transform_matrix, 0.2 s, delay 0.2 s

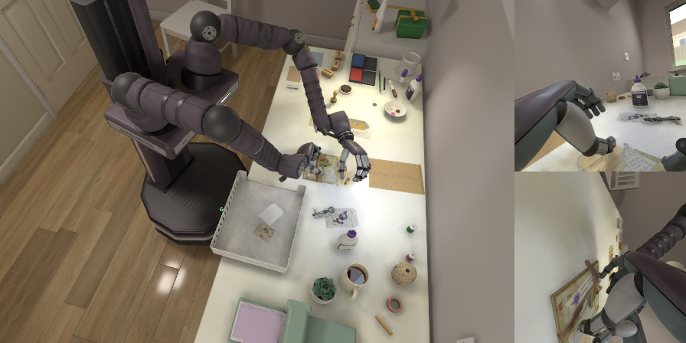R 601 146 26, 54 47 -69, -65 76 0, 59, tips 15 -9 140, 15 94 141, 7 35 79, -9 32 70, -22 31 62. L 739 132 46, 31 -74 -60, -75 20 -63, 51, tips 15 -9 140, 21 -75 141, 4 -75 141, -12 -75 136, -28 -77 121. Camera 786 -650 1131, -28 48 -83, 86 52 0
right matrix: -0.525 -0.654 0.545 0.601 -0.451 0.756 0.474 0.146 -0.722 0.003 -0.692 0.026; gripper: 0.059; thumb: 0.015 -0.009 0.140; index: 0.015 0.094 0.141; middle: 0.007 0.035 0.079; ring: -0.009 0.032 0.070; little: -0.022 0.031 0.062
left matrix: -0.582 -0.752 0.310 0.739 -0.647 0.197 -0.737 0.132 0.493 -0.629 -0.601 0.046; gripper: 0.051; thumb: 0.015 -0.009 0.140; index: 0.021 -0.075 0.141; middle: 0.004 -0.075 0.141; ring: -0.012 -0.075 0.136; little: -0.028 -0.077 0.121

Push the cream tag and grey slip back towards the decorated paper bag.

right matrix: -0.629 -0.429 0.648 0.582 -0.293 0.903 0.313 0.139 -0.720 0.007 -0.694 0.031; gripper: 0.063; thumb: 0.015 -0.013 0.140; index: 0.015 0.096 0.140; ring: -0.009 0.032 0.071
left matrix: -0.581 -0.752 0.311 0.758 -0.648 0.197 -0.736 0.131 0.492 -0.629 -0.602 0.042
